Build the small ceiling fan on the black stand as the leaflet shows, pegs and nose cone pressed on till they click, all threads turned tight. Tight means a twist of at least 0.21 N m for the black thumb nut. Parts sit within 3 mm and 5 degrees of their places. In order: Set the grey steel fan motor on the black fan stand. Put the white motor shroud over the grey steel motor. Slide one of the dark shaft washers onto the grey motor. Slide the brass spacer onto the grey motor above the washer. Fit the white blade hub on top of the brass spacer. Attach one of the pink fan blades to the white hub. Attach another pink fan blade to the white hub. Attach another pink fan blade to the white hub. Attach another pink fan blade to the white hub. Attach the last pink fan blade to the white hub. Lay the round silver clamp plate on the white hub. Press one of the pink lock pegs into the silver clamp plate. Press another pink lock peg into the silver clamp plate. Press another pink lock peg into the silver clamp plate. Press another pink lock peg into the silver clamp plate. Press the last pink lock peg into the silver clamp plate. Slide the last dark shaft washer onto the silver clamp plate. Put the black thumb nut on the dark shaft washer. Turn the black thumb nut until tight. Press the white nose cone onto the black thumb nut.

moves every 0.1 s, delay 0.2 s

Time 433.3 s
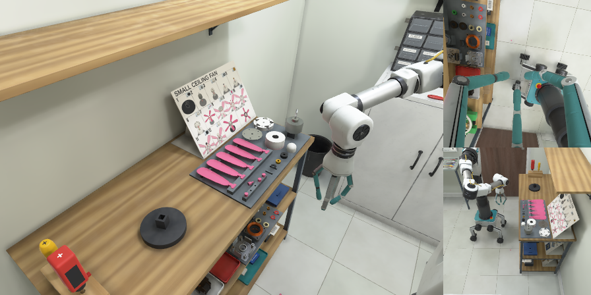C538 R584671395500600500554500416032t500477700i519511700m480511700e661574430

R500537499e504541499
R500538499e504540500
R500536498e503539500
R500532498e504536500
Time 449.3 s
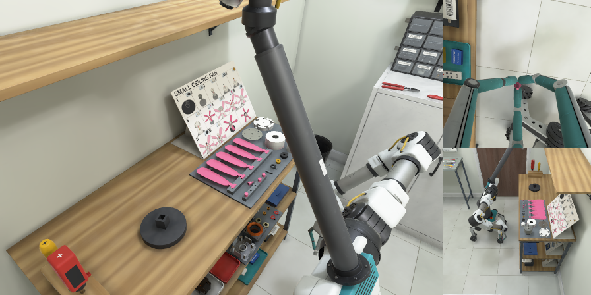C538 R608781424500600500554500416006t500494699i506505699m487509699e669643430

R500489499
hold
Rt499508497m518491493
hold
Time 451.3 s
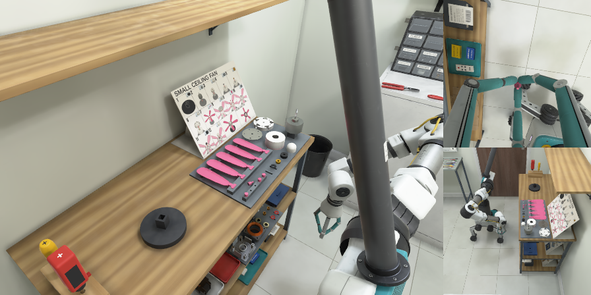C538 R608751424499600501554501416006t500494699i506505699m487509699e677620422

R500472499e508485497
R500473499e508485497
R500473499e507485497
R500475498e507486498
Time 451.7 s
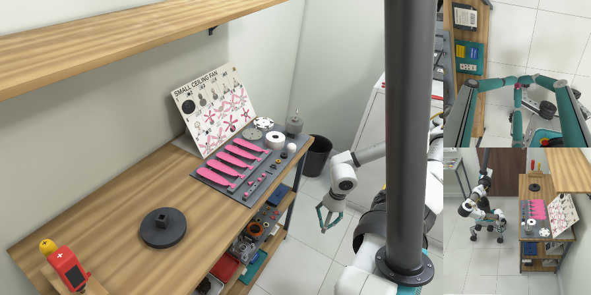C538 R608743424499600501554502416006t500494699i506505699m487509699e679616421

R500472499t499507497m519490492e507484497
R500472499e507484497
R499471499e507483497
R500472499e506483497
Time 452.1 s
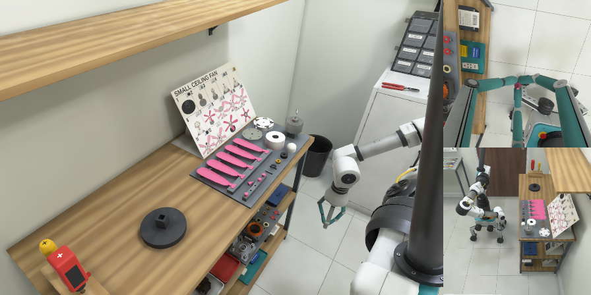C538 R608735424499600501554502416006t500494699i506505699m488509699e681611420

R500472498e506483497
R500473499e506483497
R500472498e505482497
R500472499e505482497
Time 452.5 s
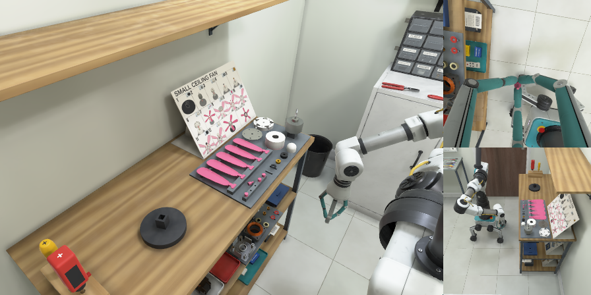C538 R608726424499600501554502416006t500494699i506505699m488509699e683605419

R500472499e505481497
R500472499e505481497
R500471498e504480497
R500473498e504481498
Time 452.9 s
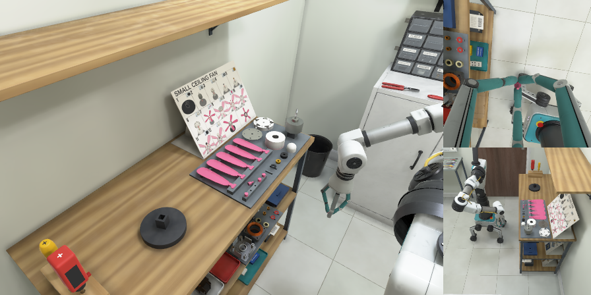C538 R608718424499600501554502416006t500494699i506505699m488509699e685600418

R500472499e504480497
R500472499e503480498
R500470498499500500500e503477498
R500469498e503476498
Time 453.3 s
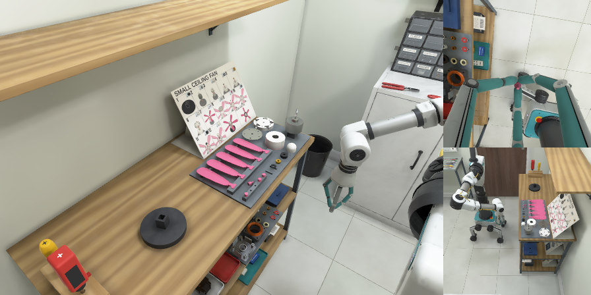C538 R608708424499600501554502416006t500494699i506505699m488509699e686592417

R500468499e503475497
R500471498t499507498i484497494e503477498
R500471498e502477498
R500471499e502476498
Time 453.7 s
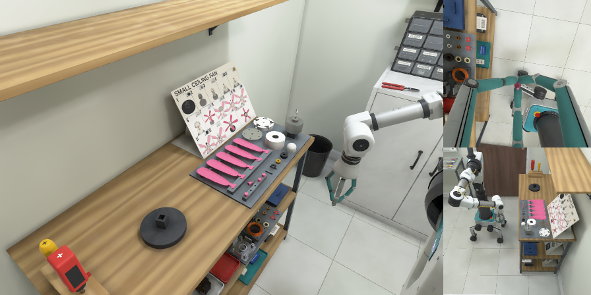C538 R608699424499600500554501416007t500494699i506505699m488509699e687584417

R500469499500500499500e502474498
R500469499e501473499
R500468498e501472499
R500468498e502471498
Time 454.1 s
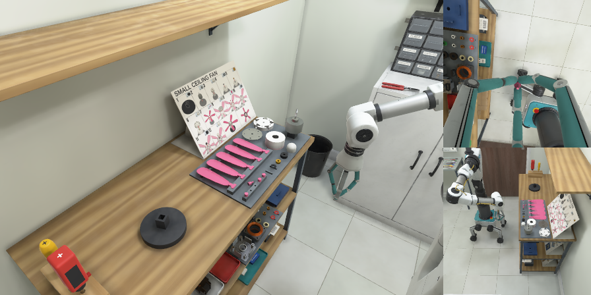C538 R608691424499600500554501416007t500494699i506505699m488509699e688579416

R500470498e502472498
R500473499e501473499
R500477499e500476499
R500481499e500480499
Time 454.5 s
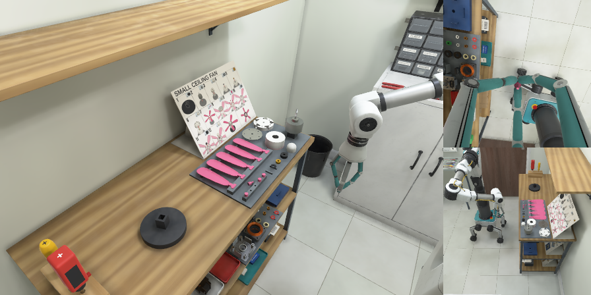C538 R608680424500600500554500416007t500494699i506505699m487509699e688568416

R500486498e501485499
R500491498e502490499
Re502494499
hold
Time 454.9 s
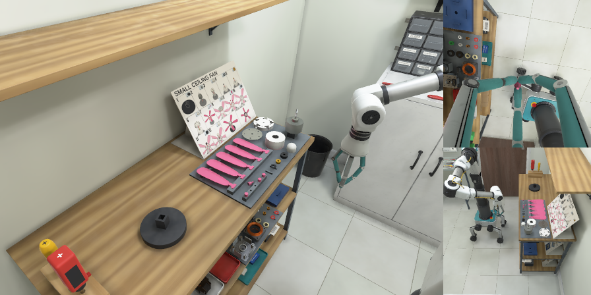C538 R608676424500600500554500416007t500494699i506505699m487509699e688564416

hold
hold
hold
B507496503
B518488509
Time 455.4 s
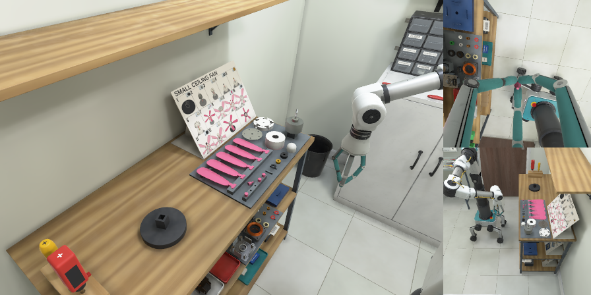C538 R608675424500600500554500416007t500494699i506505699m487509699e688563416

B531479515
B540472519
B545469520
B542471519
